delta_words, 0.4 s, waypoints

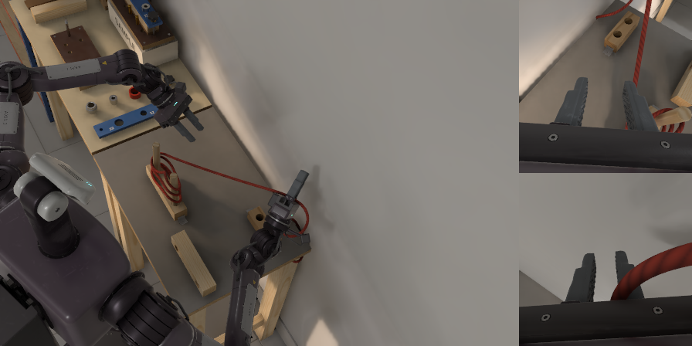R 242 1317 855, 42 -59 69, 30 81 50, 20. L -53 1400 1038, 66 68 -33, -46 1 -89, 36. Base. Camera 1663, 8 84 54, 100 -10 0

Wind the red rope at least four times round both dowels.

R right 43 down 3 near 54 cw 2 close 1 L right 69 up 25 near 69 cw 2 tipright 1 B500500500
